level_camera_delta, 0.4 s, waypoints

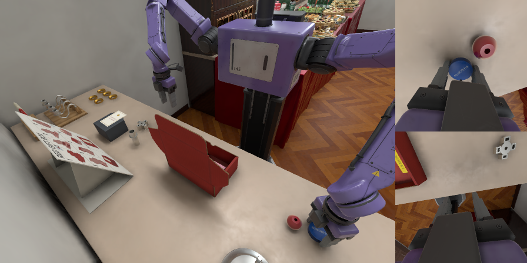R -171 441 706, 0 100 0, -78 0 63, 52. L 305 598 196, 0 100 0, -9 0 100, 55. Base. Camera 1393, -6 67 74, 100 9 0

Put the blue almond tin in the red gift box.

R500500500501500501500 L472431521501500500494 B500500500
